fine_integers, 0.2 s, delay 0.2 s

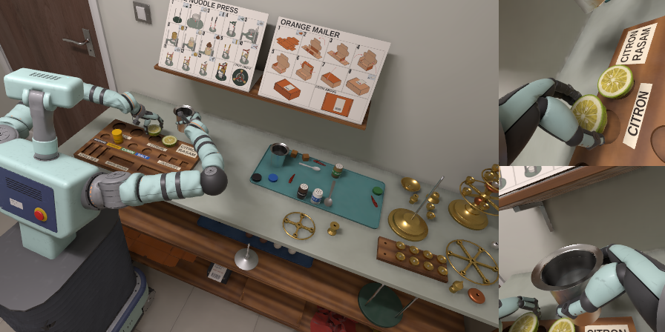R 606 -202 196, 23 84 -49, 97 -26 0, 58, tips 13 0 105, 18 70 105, 3 70 105. L 599 -38 78, 0 0 -100, -87 50 0, 52, tips 13 -6 105, 17 -71 105, 4 -70 105. Base. Camera -376 -799 1056, 68 20 -70, 36 -93 9
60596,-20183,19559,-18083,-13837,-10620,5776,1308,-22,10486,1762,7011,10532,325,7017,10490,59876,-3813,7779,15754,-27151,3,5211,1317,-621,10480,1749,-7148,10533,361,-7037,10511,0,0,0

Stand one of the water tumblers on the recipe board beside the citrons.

60568,-20187,19612,-18083,-13836,-10621,4264,1485,2885,10390,1679,4988,10139,361,5997,10299,60032,-3711,5920,15753,-27152,5,3739,1291,-1809,10452,1662,-6298,10465,345,-6580,10439,-2,18,1
